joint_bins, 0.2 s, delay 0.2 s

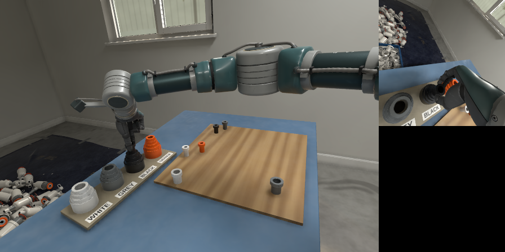R joints 87 40 -90 53 52 -80 82, 712 -408 104, 0 -1 -100, 43 -90 1, 24, tips 16 28 124, 24 67 125, 7 67 125, -10 42 56, -22 42 51. Torso joints 637. Base. Camera 376 124 406, 23 -89 -40, -97 -22 -9

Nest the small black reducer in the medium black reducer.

126 128 128 128 127 129 129 68 128 122 129 128 132 129 128 131 129 128 128 128 128 128 128 128 128 128 128
